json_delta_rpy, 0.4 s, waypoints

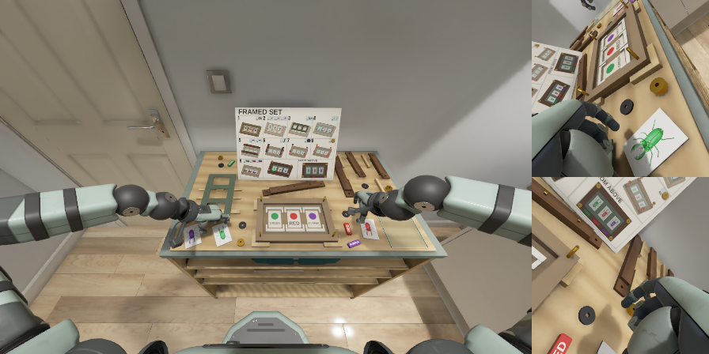R 456 -306 935, -1 0 -100, 98 -19 -1, 40, tips 13 3 98, 13 74 98, 5 37 63, -8 33 55. L 416 167 900, -1 1 -100, -47 88 1, 39, tips 13 -3 98, 13 -74 98, 5 -36 63, -9 -33 56. Base. Head 0 47. Camera 134 -1 1450, 68 0 -73, 0 -100 0

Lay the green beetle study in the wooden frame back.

{"right": {"position": {"x": -15.4, "y": -26.4, "z": -19.2}, "rotation": {"roll": -0.5, "pitch": 0.0, "yaw": -38.2}, "grip": 0.50, "thumb": {"thumb_x": -1.0, "thumb_y": 0.0, "thumb_z": -1.0}, "index": {"index_x": -0.1, "index_y": 0.4, "index_z": -0.2}, "middle": {"middle_x": 0.8, "middle_y": 0.0, "middle_z": -0.8}, "ring": {"ring_x": 0.0, "ring_y": 0.0, "ring_z": -0.1}}, "left": {"position": {"x": -8.4, "y": -13.6, "z": -7.7}, "rotation": {"roll": -0.1, "pitch": 0.1, "yaw": -4.1}, "thumb": {"thumb_x": 0.0, "thumb_y": 0.0, "thumb_z": -1.0}, "index": {"index_x": -0.1, "index_y": -0.4, "index_z": -0.2}, "middle": {"middle_x": 0.0, "middle_y": 0.0, "middle_z": -0.1}, "ring": {"ring_x": 0.0, "ring_y": 0.0, "ring_z": -0.9}}}
